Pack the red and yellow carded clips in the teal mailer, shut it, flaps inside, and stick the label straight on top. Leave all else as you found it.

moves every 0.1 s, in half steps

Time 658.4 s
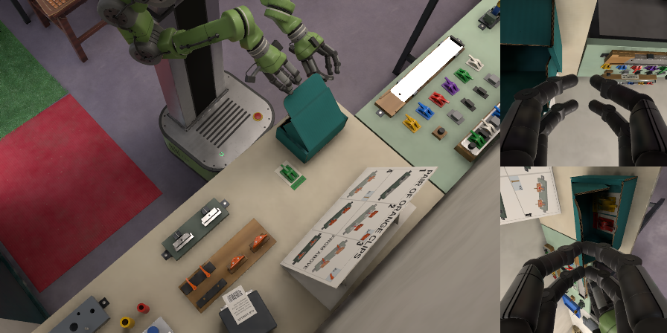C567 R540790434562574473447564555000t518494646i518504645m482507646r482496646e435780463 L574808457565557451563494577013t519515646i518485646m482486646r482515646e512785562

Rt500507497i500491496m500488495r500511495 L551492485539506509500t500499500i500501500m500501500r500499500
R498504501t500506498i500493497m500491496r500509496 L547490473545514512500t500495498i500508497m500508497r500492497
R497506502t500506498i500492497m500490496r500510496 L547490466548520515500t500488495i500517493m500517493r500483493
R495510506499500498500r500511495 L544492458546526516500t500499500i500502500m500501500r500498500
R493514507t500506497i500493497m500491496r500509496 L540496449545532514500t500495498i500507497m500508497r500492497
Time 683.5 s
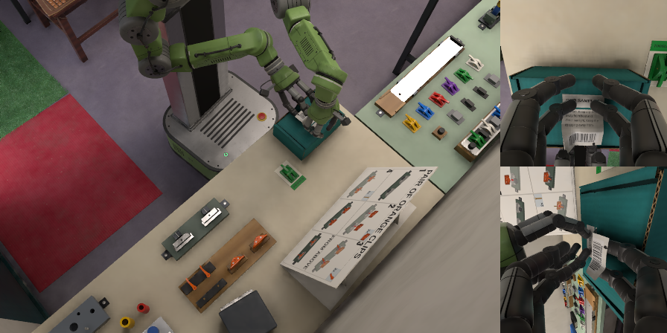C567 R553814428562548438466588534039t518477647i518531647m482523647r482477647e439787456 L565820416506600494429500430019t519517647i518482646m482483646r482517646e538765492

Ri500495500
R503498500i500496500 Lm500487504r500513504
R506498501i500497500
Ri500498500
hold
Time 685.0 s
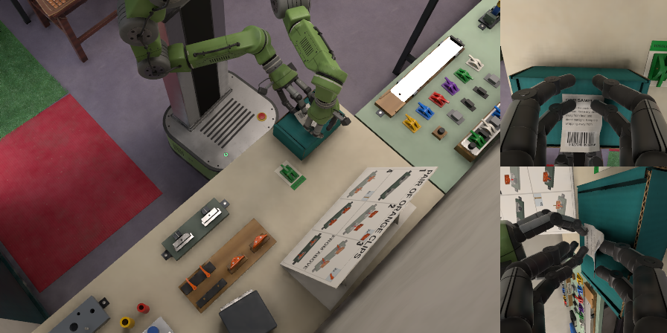C567 R552814430562548438466588534034t518477647i518527647m482523647r482477647e438787455 L565820416505600494429500430019t519517647i518482646m482483647r482518647e538765492

R491500509i500499499
R490500510
R487500509i500498498 Lm500486503
R487500509
R487500509i500498498 Lr500509503
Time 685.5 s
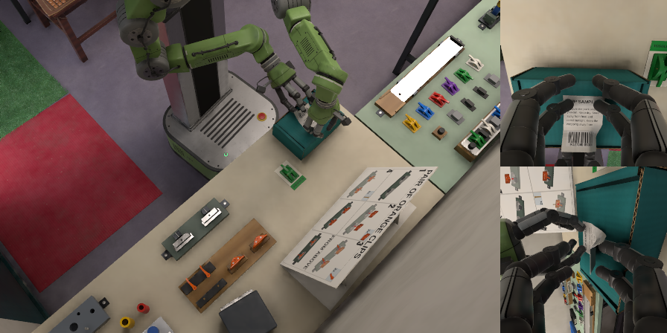C567 R551814432562548438467588534034t518477647i518527647m482523647r482477647e437786453 L565820416505600494429500430019t519517647i518482646m482479647r482522647e538765492

R489500508 Lm500492503r500506502
Ri500499498 Lr500505502
Lm500495502r500504502
Ri500500499 Lm500496502r500503502
Ri500500501 Lm500498502r500501501
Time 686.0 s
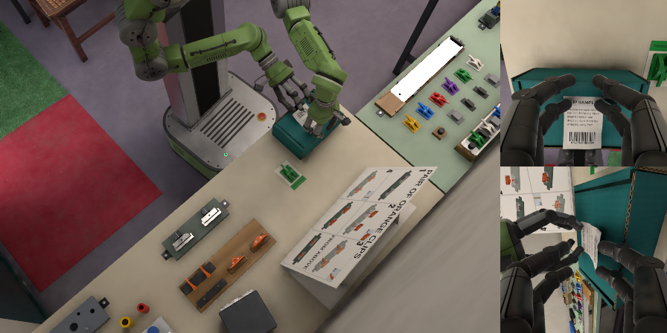C567 R549814433562548438466588534032t518477647i518525645m482523647r482477647e436786453 L565820416506600494429500430019t519517647i518482646m482477648r482523648e538765492

Ri500499501 Lm500499502r500501501
Lm500500501r500500501
Lm500501501r500499501
Lm500502501r500497500
R502502499 Lm500503500r500496500
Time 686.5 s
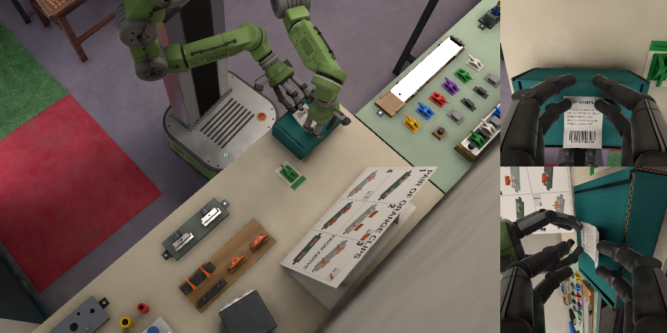C567 R549814433562548438466588534032t518477647i518524646m482523647r482477647e436786453 L565820416506600494429500430019t519517647i518482646m482477648r482523648e538765492

Lm500504500r500495500
Lm500506500r500494499
Lm500507499r500493499
Lm500508499r500492499
R500500503 Lm500508499
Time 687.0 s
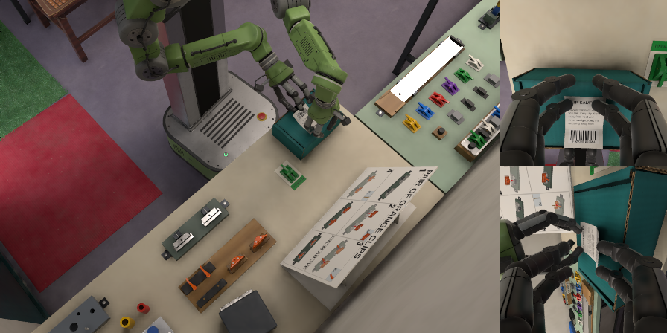C567 R549815433562548438466588534032t518477647i518524646m482523647r482477647e436786453 L565820416506600494429500430019t519517647i518482646m482478647r482518647e538765492

R496500505 Lm500508499r500496499
R492498506 Lm500509499r500497499
R486496508
R468492511499504498500 L498516504m500508499
R450486509498506497500 L497510502t500498500i500502500m500506500r500497500
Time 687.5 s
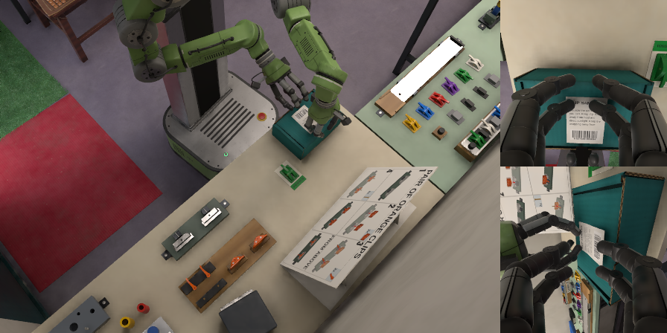C567 R545813435561548437467588534032t518477647i518524646m482523647r482477647e434785450 L565820417506600495429501430019t519517647i518482646m482482646r482515646e538765492

R430482496496508498500 L492496506t500495500i500505500m500506500r500496500
R416482482495512496500 L488480511500500503500t500495500m500504501
R411484476494514495500 L481470521t500495500i500505500m500504500r500497500
R413488472494514495500 L472474533501500502500t500498500i500502500m500501500r500500501
R430492474495510496500 L465488540t500492497i500511496m500512495r500489496
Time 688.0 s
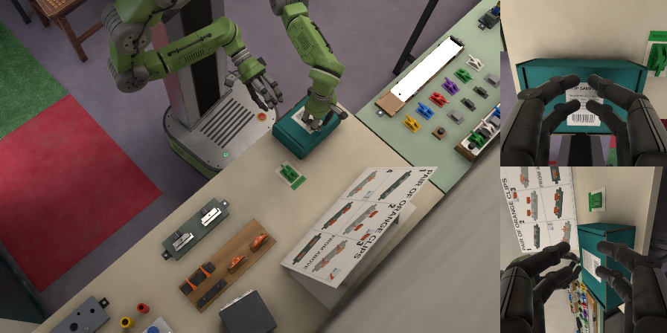C567 R524809430557543430474590534032t518477647i518524646m482523647r482477647e422777437 L561816420505600495429500430007t519511647i518488646m482489647r482511646e536765496

R452496481495508496500 L463500541504500502500t500498500i500501500m500502500r500499500
R476498490 L469516535t500494498i500508497m500508497r500492497
L478526524502500503500t500487494i500518491m500518491r500482491
R498500501e502510499 L488530514t500502501i500498501m500497501r500502501e496506508
Re502508499 L496526508501500502500i500496502m500496502e498508504
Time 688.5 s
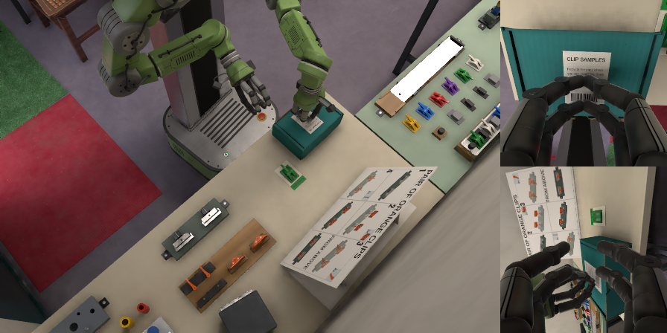C567 R518809428555541427476591533032t518477647i518524646m482523647r482477647e419775432 L554819427503600497429500430000t519506645i518494644m482495645r482506645e532768503

L499520506t500504501m500496502r500504502
L500514503t500505501i500496501m500496501r500505501
Lt500512501i500490501m500489501r500512501
Lt500514501i500487501m500486501r500515501
L501514504t500514502i500486502m500485502r500515502
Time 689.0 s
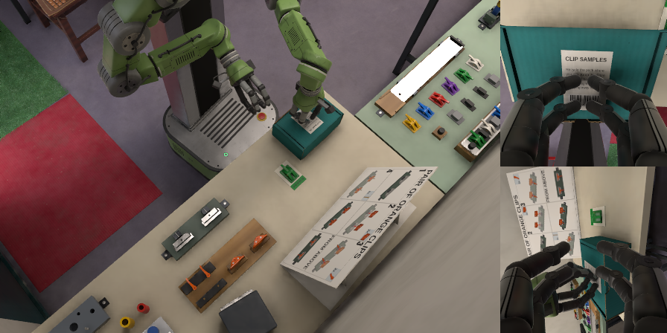C567 R517809428555540427476591533032t518477647i518524646m482523647r482477647e419775432 L554821427503600497429500430010t518514645i518487645m482488645r482513645e532769503

Lt500511502i500488502m500487502r500512502
Lt500506502i500494502m500493502r500507502
Lt500493498i500511497m500510497r500490497
Lt500479492i500528487m500528488r500472488
Lt500468484i500542474m500542475r500458475
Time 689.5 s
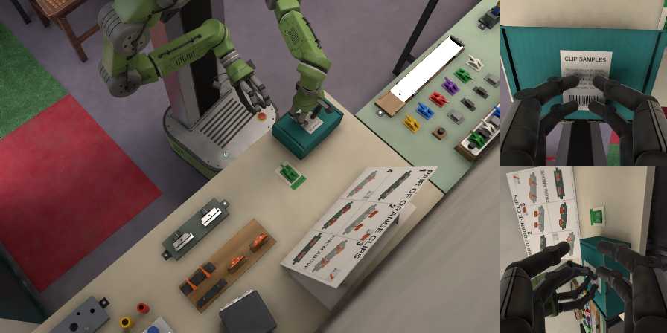C567 R517809428555540427476591533032t518477647i518524646m482523647r482477647e419775432 L554822427503600496429500430003t518513643i518493642m482492642r482508642e532769503

L501510504t500506504i500489505m500490505r500510505
Lt500511505i500484507r500513506
hold
Lt500510504i500490503m500489504r500511504
Lt500508503i500492503m500490503r500510503
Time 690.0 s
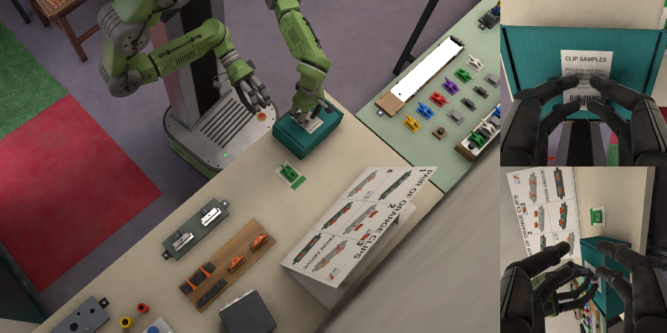C567 R518809428555540427476591533032t518477647i518524646m482523647r482477647e419775432 L554821427503600496429500430012t518514645i518486645m482488645r482513645e532769503

Lt500508503i500493503m500489503r500510503
Lt500509503i500491503m500488503r500511503
L501506504t500515502i500485502m500482502r500517502
L503496508t500519501i500480501m500479501r500520501
L511476515499500498500t500517500i500482500m500481501r500518501
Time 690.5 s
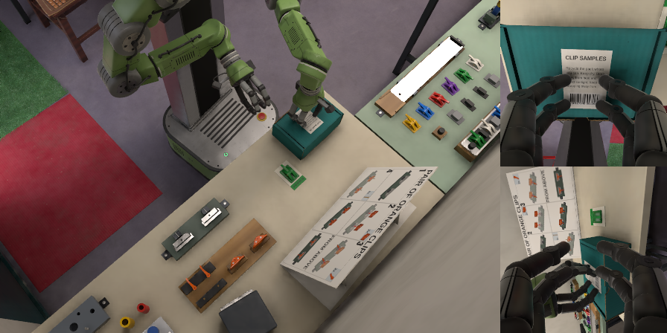C567 R518809428555541427476591533032t518477647i518524646m482523647r482477647e419775432 L554821428503600497429500430040t518529648i518473647m482471647r482528647e532769503

L520452525496500495500t500504499i500488499m500492500r500508500
L532436541495500494500t500495500i500502500m500505500r500496500
L540432555493500493500t500492500i500507500m500509500r500492500
L545430559491500491500i500508500
L545434556493500490500t500497499m500504499r500496499
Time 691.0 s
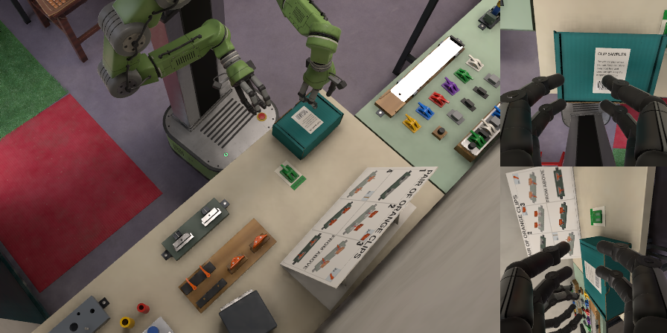C567 R518809428555541427476591533032t518477647i518524646m482523647r482477647e419775432 L563805438508599490429499430043t518529647i518469647m482470647r482530647e532765513

L537448545495500494500
L525464531496500495500
L513480518
L505492506
hold
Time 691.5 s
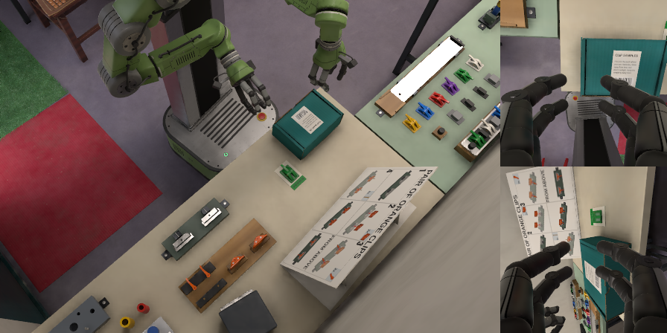C567 R518809428555541427476591533032t518477647i518524646m482523647r482477647e419775432 L569797445512598487429500430040t518528646i518471647m482472646r482528646e531763518

hold
hold
hold
hold
L500500503
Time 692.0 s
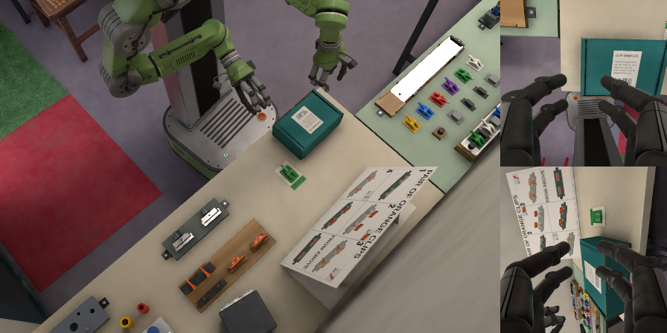C567 R518809428555541427476591533032t518477647i518524646m482523647r482477647e419775432 L569797445512598487429500430040t518528646i518471647m482472646r482528646e531763518

hold
hold
hold
hold
hold
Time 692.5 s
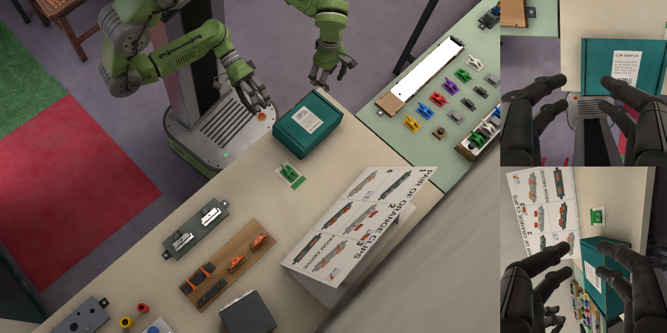C567 R518809428555541427476591533032t518477647i518524646m482523647r482477647e419775432 L569797445512598487429500430040t518528646i518471647m482472646r482528646e531763518

done
